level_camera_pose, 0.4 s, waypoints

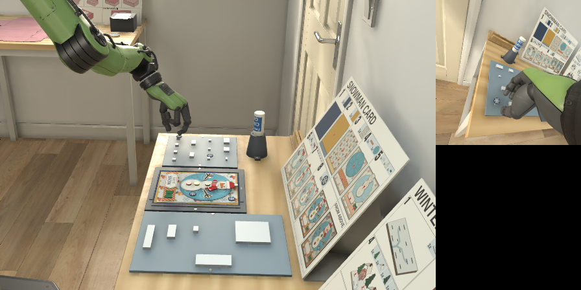R -109 603 1305, 2 100 1, 90 -2 -43, 25, tips 15 27 124, 24 67 125, 6 67 125, -10 40 66. Base. Camera 645, 1 45 89, 100 -2 0
R473651576502600501590498457025t500500500i500500500m500500500r500500500 B500500500

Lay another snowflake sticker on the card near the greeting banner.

R473651576502600501590498457026m500499501 B502500512
